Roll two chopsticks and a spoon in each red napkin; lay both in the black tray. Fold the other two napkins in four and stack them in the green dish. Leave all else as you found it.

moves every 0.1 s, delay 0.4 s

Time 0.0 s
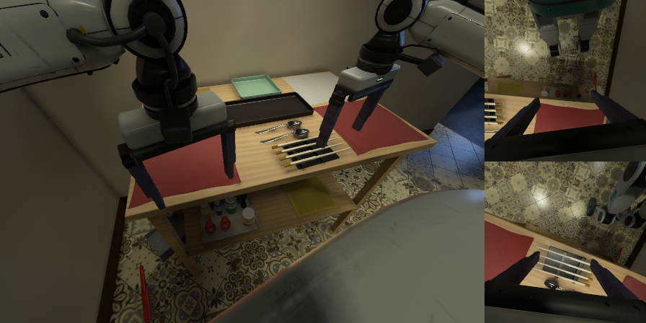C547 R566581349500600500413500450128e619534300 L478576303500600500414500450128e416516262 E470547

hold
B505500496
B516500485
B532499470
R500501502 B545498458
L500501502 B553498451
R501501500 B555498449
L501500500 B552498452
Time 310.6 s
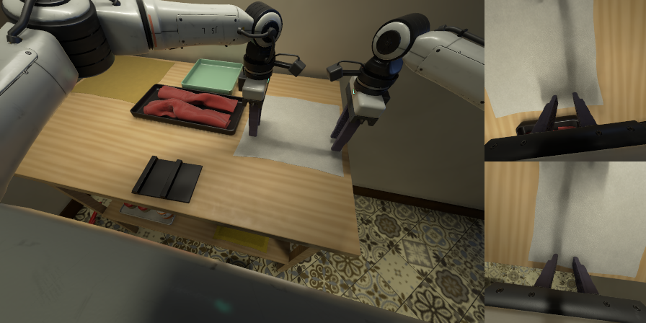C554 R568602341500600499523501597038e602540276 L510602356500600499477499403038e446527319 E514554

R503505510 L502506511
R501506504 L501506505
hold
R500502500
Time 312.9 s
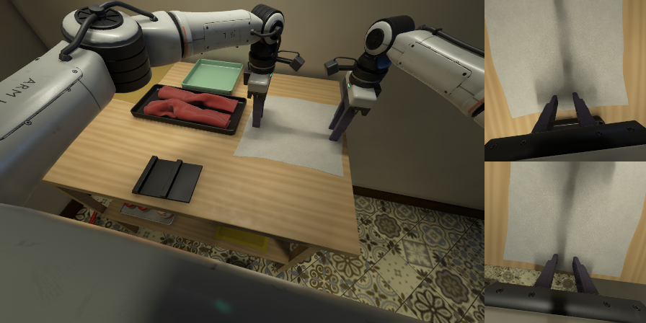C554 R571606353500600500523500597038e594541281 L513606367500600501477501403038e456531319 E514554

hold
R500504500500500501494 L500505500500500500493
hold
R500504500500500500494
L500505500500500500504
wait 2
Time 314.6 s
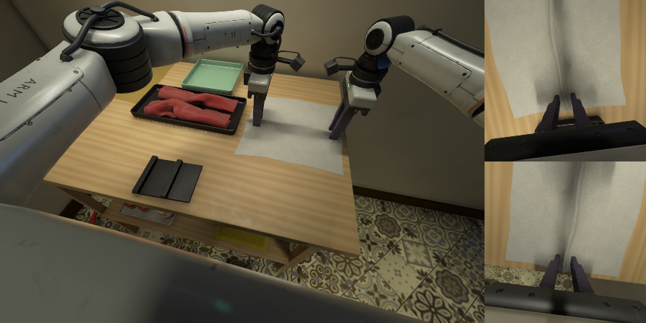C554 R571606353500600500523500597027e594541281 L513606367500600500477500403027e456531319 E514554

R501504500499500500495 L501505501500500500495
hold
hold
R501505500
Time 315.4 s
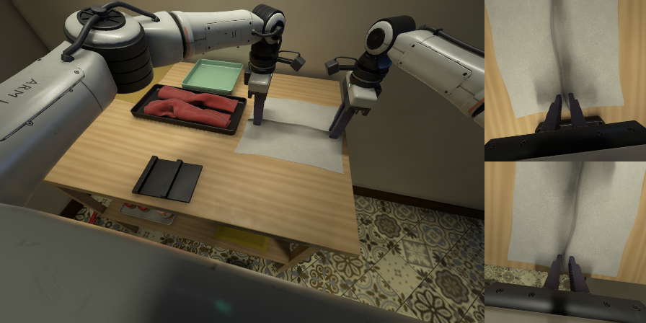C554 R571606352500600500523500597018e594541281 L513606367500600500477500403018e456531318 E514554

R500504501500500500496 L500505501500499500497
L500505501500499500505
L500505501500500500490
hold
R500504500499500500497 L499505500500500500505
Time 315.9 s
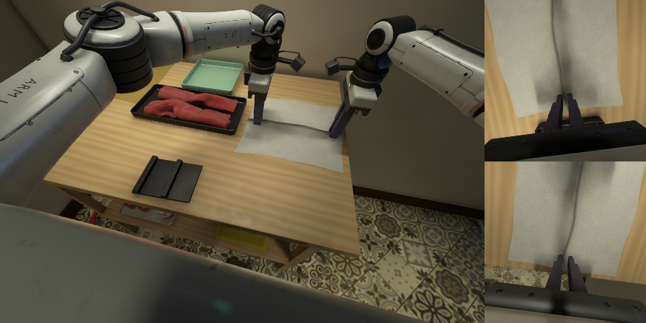C554 R571606352500600500523500597013e594541281 L513606367500600501477501403013e456531318 E514554

hold
R500504501500500500504
hold
R500503500500500500495 L499506500499500501495
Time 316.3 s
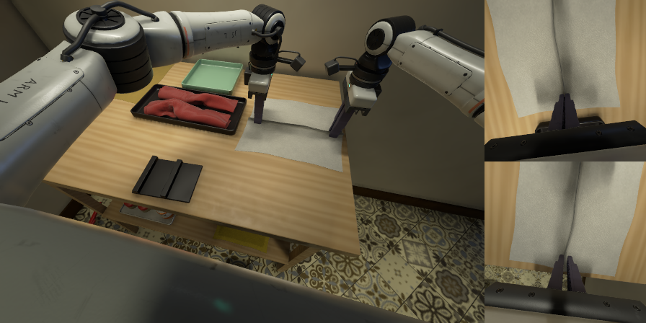C554 R571606353500600500523500597004e594541281 L513606367500600501477501403002e456531319 E514554

hold
hold
L499506500500500500500
hold
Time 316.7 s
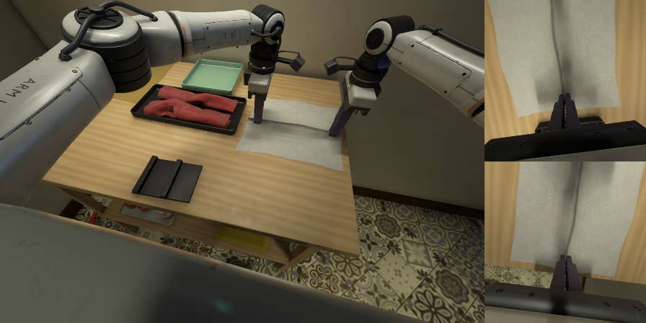C554 R571606353500600500524500597003e594541281 L513606367500600501477501403004e456531319 E514554

R501504501
L500505500
hold
R501504500
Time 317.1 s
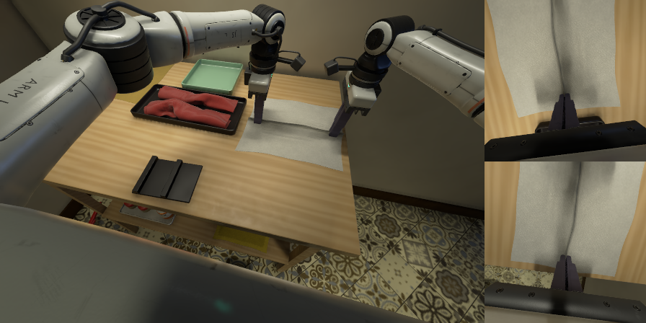C554 R571606352500600500524500597002e594541281 L513606367500600501477501403002e456531318 E514554

hold
hold
R501501500 L500503500
R501498500 L500500500
R501493500 L500494500
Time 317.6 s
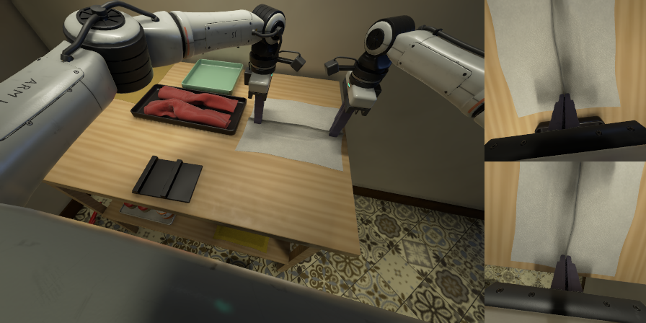C554 R571606352500600500523500597002e594541281 L513606367500600501477501403002e456531318 E514554

R500487500 L500488500
R499484500 L499484501
R500483500500499500500 L498484500499501500500
R500484500 L499484500
R500484499 L500484500500500500500
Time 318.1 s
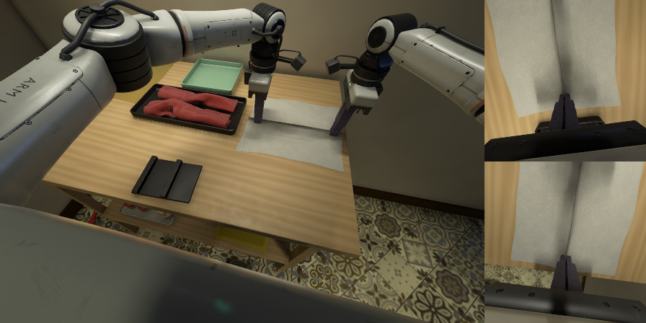C554 R571604352500600500524500597002e594539281 L513604367500600500477500403002e456530318 E514554

R500484499 L499484499501500500500
R500484499501500500500 L499484499502500500500
R500484499502500499500 L499484499
R500484499 L500484498501500500500
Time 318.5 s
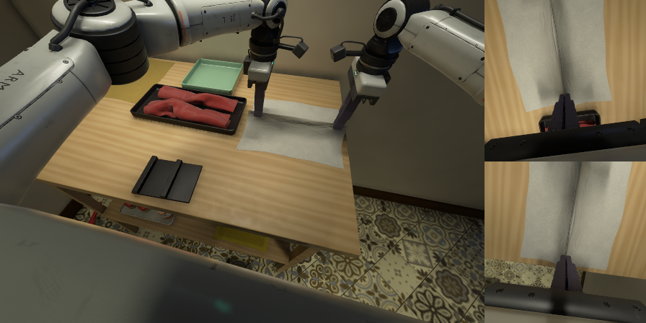C554 R571598352500600500523500597002e594537281 L513598367500600500476500403002e456527318 E514554

R500484499501500500500 L500484498501500500500
R500484498501500500500 L499485499501500500500
R500484498 L499484499501500500500
R500484499501500500500 L499484499501500500500
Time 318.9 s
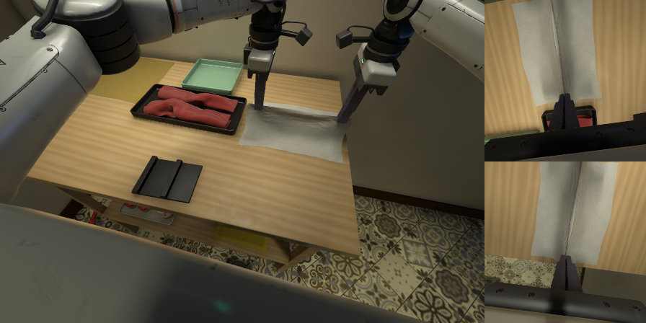C554 R571590352500600502523498597002e595533280 L513590366500600502476502403002e454522318 E514554

R500484499502500499500e504489496 L499484498502500500500
R500484498 L500484498502500499500
R500484498502500499500 L500484498502500499500
R499485498 L499484499502500500500
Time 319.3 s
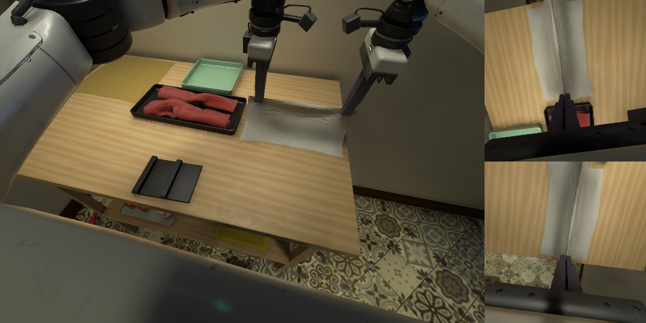C554 R571583351500600504523496597002e596530280 L512583366501600504476504403002e453519317 E514554

R500485498502500500500 L499485498502500500500
R500486498502500500500 L499486498502500500500
R500489499 L500489499
R500493499 L500494499501500500500
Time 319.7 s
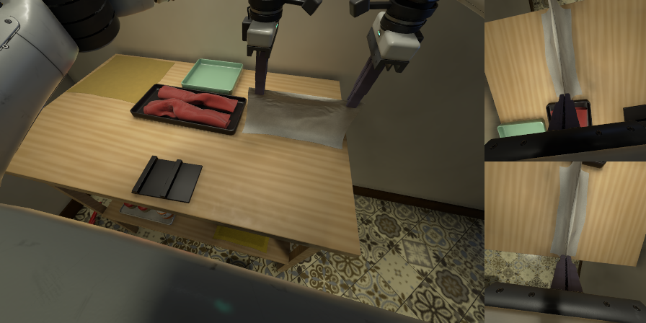C554 R570576350502600507523493597002e598526278 L512576365502600507477507403002e450515317 E514554

L500498500
R500500500501500500500
hold
hold
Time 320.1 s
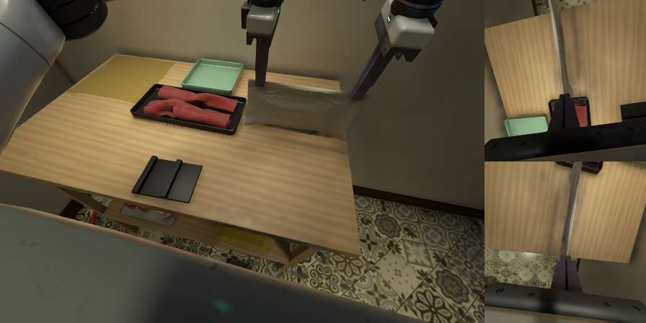C554 R570570350502600509523491597002e598524278 L512571364502600509477509403002e449512316 E514554

R500500500
hold
hold
hold
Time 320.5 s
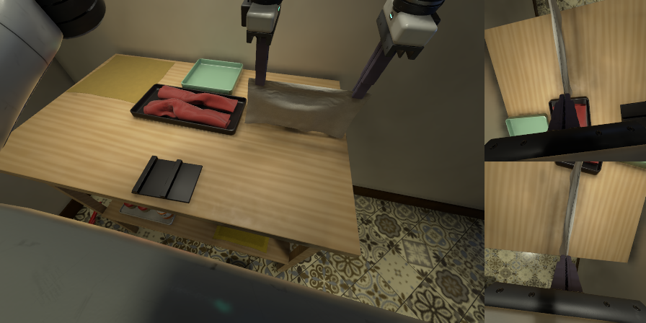C554 R570570350502600510523490597002e599524277 L512570364502600510477510403002e449512316 E514554

hold
hold
hold
hold
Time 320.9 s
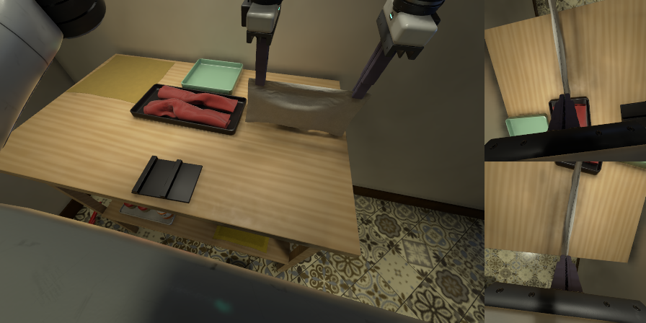C554 R570570350502600509523490597002e599524277 L512570364502600510477510403002e449512316 E514554

hold
hold
hold
hold
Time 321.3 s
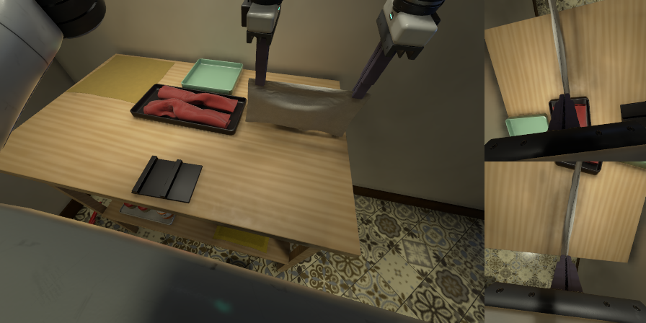C554 R570570350502600510523490597002e599524277 L512570364502600510477510403002e449512316 E514554

R500501497 L499500497
R499502494501501499500 L499502494501500499500
R498505490502501499500 L498504490502500499500
R497508487502500499500 L497506487502500499500
R497510486502500499500 L497510486503500499500
R497512487503500499500 L496512486503500499500
R497514487503500499500 L496514487503500499500
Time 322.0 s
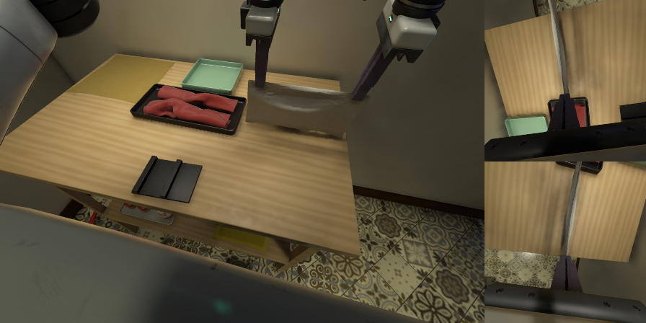C554 R570571347503599511523488597002e601525276 L512571362503599511477511403002e445512316 E514554

R497514487503500500500 L497514488503500500500
R497514487503500500500 L497514487503500500500
R497513487504500499500 L497513487503500499500
R497514487504500499500 L497513487503500499500e488500499
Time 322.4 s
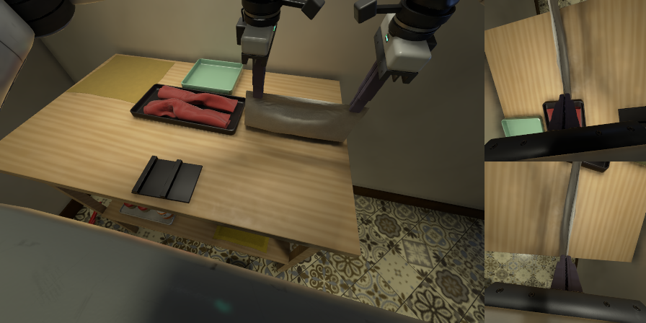C554 R568576341505599516523484596002e608529272 L510576356504599516477517404002e438512316 E514554

R497513487503500499500 L496513487504500499500e490499499
R497513487503500499500 L497513487504500499500e491500499
R497513487503500499500 L497513486503500499500
R497513486503500499500e509503490 L496513487503500499500
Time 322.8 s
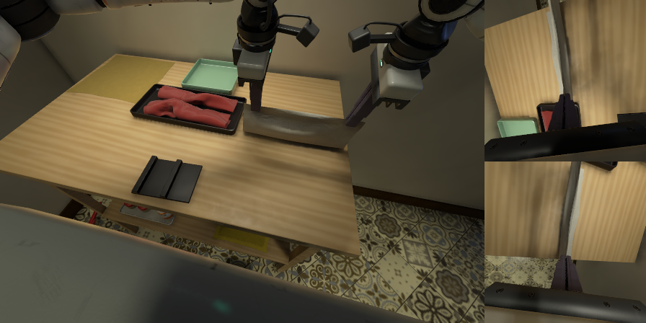C554 R567582336505597522523478595002e613533267 L509582350505598521477522405002e433513316 E514554

R497513486504500499500 L497513487504500499500
R497512487504500499500 L497512486504500499500
R497512487504500499500 L497512486504500499500
R497512486504500499500 L496513486504500499500
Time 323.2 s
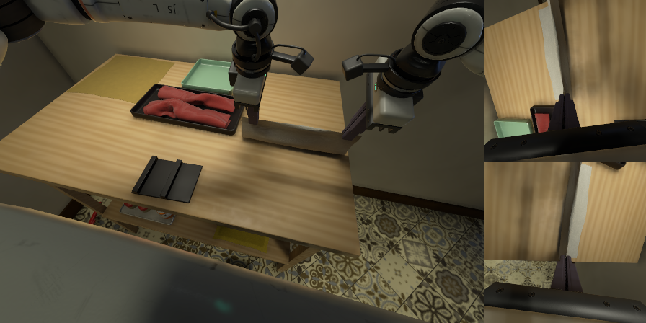C554 R566588330507596527522473594002e617535263 L508588345507596527478528407002e429514316 E514554

R496512486505500499500 L496512486505500499500
R497513486505500499500 L497511487505500499500
R497512486504500499500 L497512487504500499500
R497511486504500499500 L496512486504500499500e502500501
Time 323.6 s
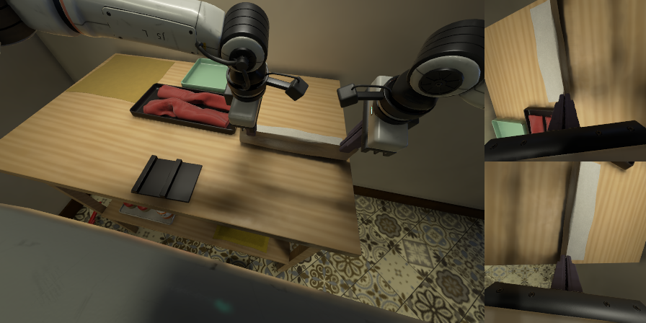C554 R564592324508594533522466591002e620538259 L506593338508594533478534409002e427515316 E514554

R496511486505500499500 L496511485505500499500
R497511486505500499500 L497510486505500499500
R497510487504500499500e501522493 L497510487504500499500
R498507490503500499500e499525494 L498507490503500500500
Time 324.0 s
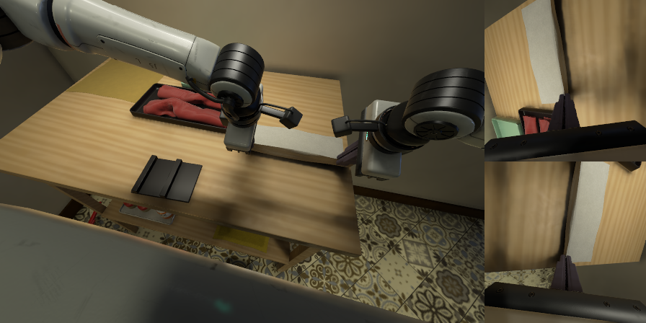C554 R563598318510591540521459589002e622541255 L505598332510591540479541411002e426516316 E514554

R499504494e499517496 L498504494502500500500
R500501498e500508498 L499502497
Re500502500 L499501499
hold
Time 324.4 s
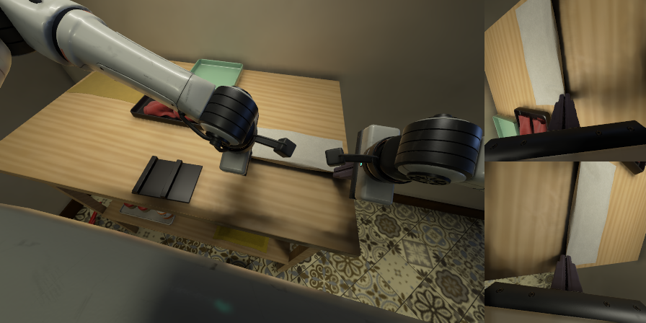C554 R561602312511588546521453586002e623549252 L504602327511588545479547414002e428518317 E514554

hold
R500500499501500500510 L500499500500500500510
R500500499501500500520 L500499500500500500520
R500499499 L499499499
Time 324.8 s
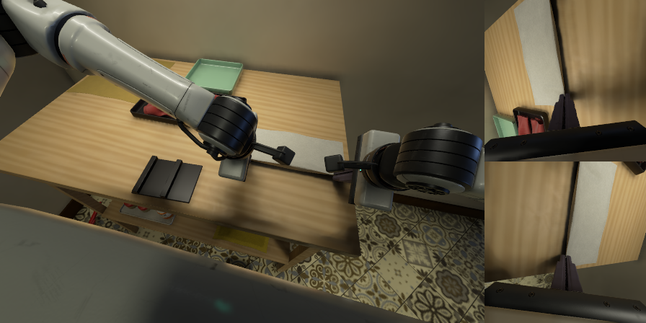C554 R561603312511588546521453586002e623550251 L503603326511588546479547414002e428518317 E514554

R500498499 L499498498
R499496497498500500500 L499496497499500500500
R499494495496500500500 L499494496497499501500
R498489493492500501500 L499489493495499502500
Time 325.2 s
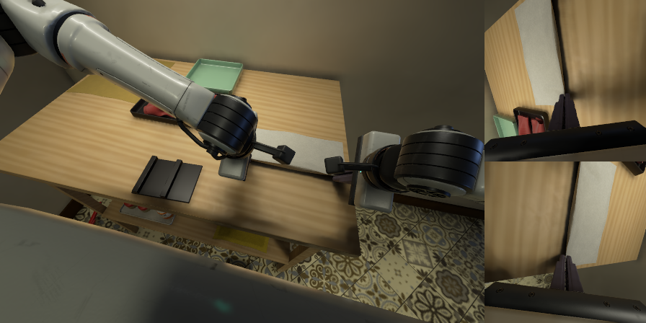C554 R561602312511588547521452585014e623551251 L503602326511588546479547414002e428518317 E514554

R498485492489500503500 L499485491492500502500
R498485492488500503500 L498485493491500502500
R499486495488500503500 L498487495490500502500
R499488497487500503500 L499488497490500503500
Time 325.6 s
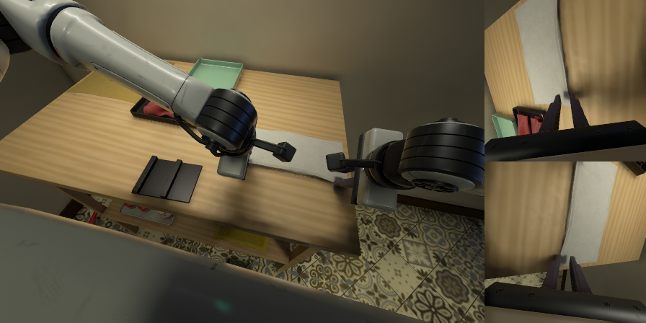C554 R561600310511590543521456587022e623550252 L503600325510589543480545413022e428517316 E514554

R499489498487500503500 L499489498490500503500
R499489498488500503500 L500489498490500502500
R499489498489500503500e497488507 L500489498491500502500
R500492499492500502500e498486505 L500492498494500502500
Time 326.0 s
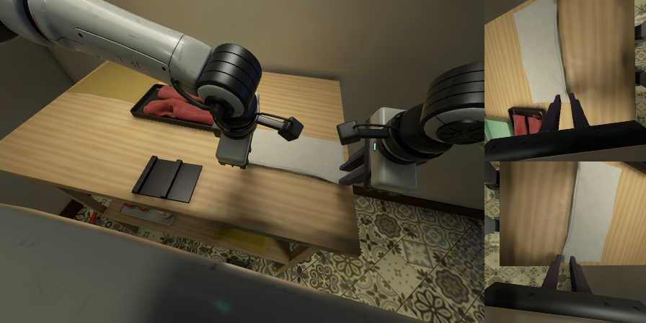C554 R560593307506597523523476594022e621545256 L502593322507595529478530407022e425513315 E514554

R500495500495500501500e499490503 L500495499496500501500
Re500495501 L500498500
hold
R500500500500500500500
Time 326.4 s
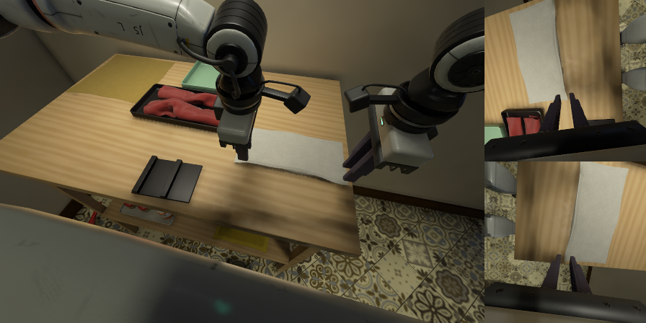C554 R560589306502600508523492597022e619540260 L502589321504599516477517404022e425512315 E514554

hold
R500500500
R502500500500498500500 L502500501500498500500
R504500499500495500500 L504501502499495500503
R508499499500490500500 L507501503499490500500
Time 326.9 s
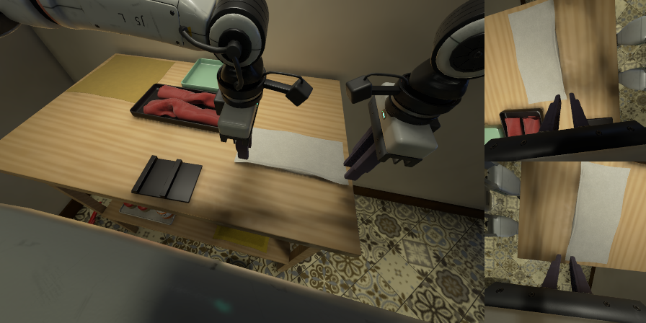C554 R560588306502600505523494597022e619538260 L502588321504599515477515404022e425512315 E514554

R510499498499486500497 L510501504498486499505e513497502
R512499498499484500500 L512502504498484499500
R512498498500484499500 L512502505498484499500
R512498498500484499500 L513502505498484499500
R512498498499484499500 L513501505498484499504
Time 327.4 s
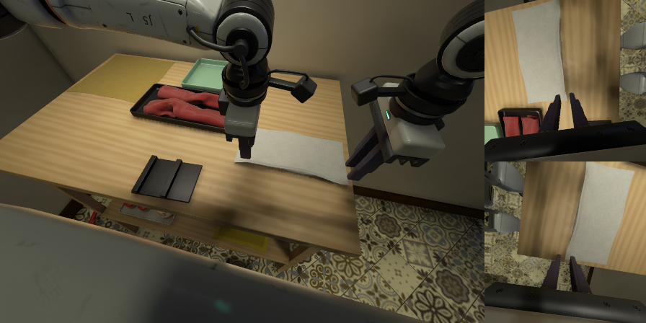C554 R562588306501600505512495599022e620538258 L504588322502599514488514402027e429512315 E514554

R513499498499484500500 L513501505498484499500
R513498498499483500500 L513501505498483499500
R512498498500483500500 L513501505498483499500
R512498499500484499497 L512501505498484499504
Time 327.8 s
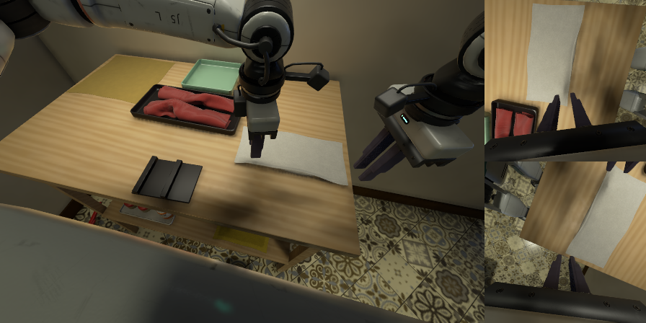C554 R567588305501600505491495599019e622539255 L509590324501599511509511401027e434513316 E514554

R512498498500484499500 L512501504498484499500
R513498498499483500496 L513501505498484499500
R513498498499483500500 L513502505498484499500
R513498499499484499500 L513502504498484499504
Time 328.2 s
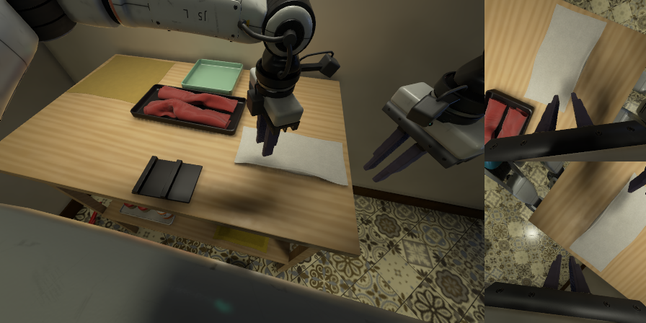C554 R572587304500600504466496594019e625538251 L514590326499600508534507406031e441513317 E514554

R512498498500484499500 L513501505498484499500
R512498498500483500500 L513501505498484499500
R513499498499483500500 L513503505498483499500
R513499498499484499497 L512506505499483500504
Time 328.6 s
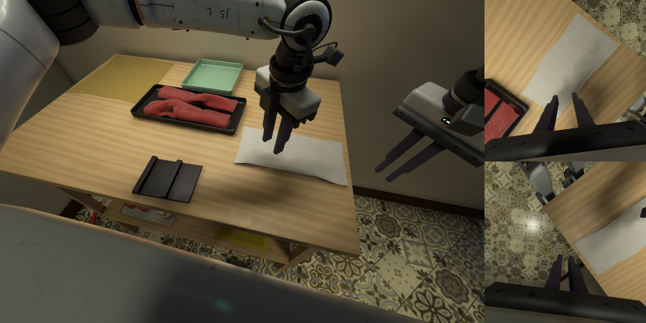C554 R578586303499600503441497581015e627538247 L521591328499600503559503419039e448515317 E514554

R512498498500484499500 L512509506500484500500
R512498498500484500496 L512510506500484500500
R512498498499484500500 L512510505500484500500
R513499498499483499500 L512510505501484499504
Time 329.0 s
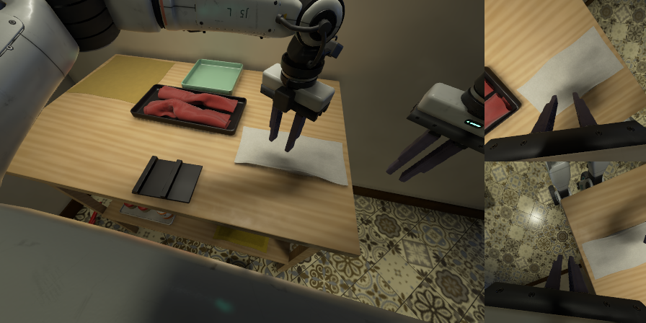C554 R583585303499600502425498566015e628538244 L526592330500600500575500434039e452516317 E514554

R512498498500484499500 L512510506501484499500e513502497
R511498498500485500500 L511510505500485500500
R509499499499489500500 L508507504500489500500
R506500499499494500500 L505504503500493500500
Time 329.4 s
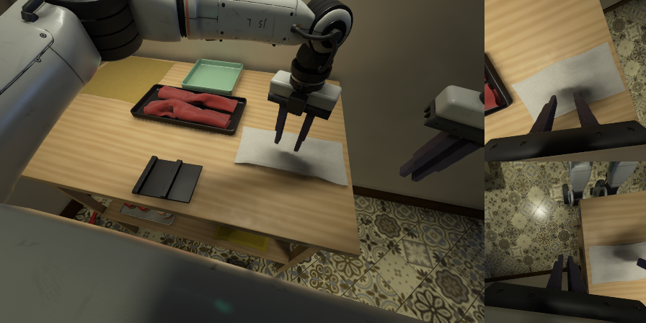C554 R589585302499600501411499546011e630538241 L531596332499600499589500454043e459519316 E514554

R502500500500497499500 L502502501
hold
L500500500
hold
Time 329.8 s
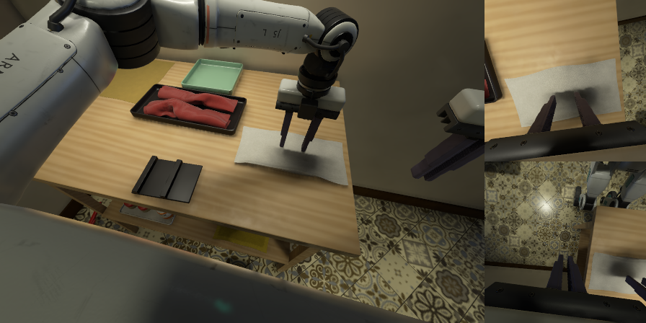C554 R593584301499600500403499526011e630538239 L535599334500600500597500474047e464520315 E514554

L500500501
L500504501
L499509501501500499500
L499510500
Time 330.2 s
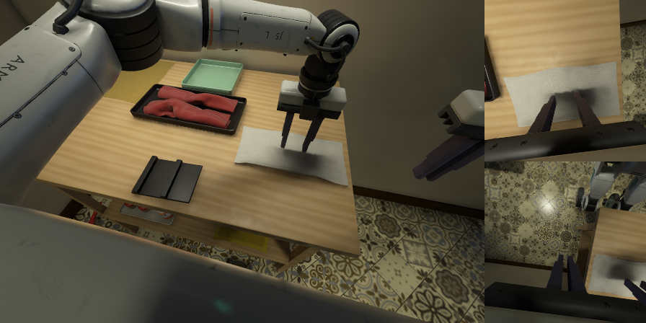C554 R594584301500600500403500523011e630538239 L536600335500600500597500477047e465521315 E514554

L499508500
hold
hold
L500500500
hold
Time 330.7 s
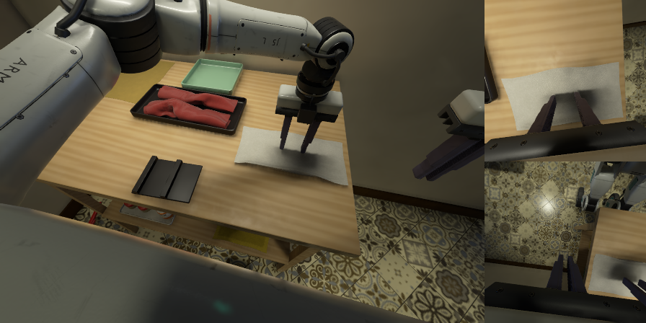C554 R594584301500600500403500523011e631538239 L536603335501600500597500477047e464522315 E514554

hold
L500502500
L500503499499500501500
L500503499
L500503500
L500502500
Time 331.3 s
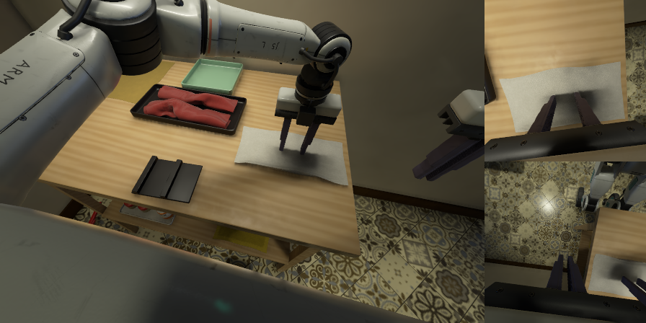C554 R594584301500600500403500523011e630538239 L536604335501600500597500477047e464523315 E514554

hold
hold
hold
L500501500
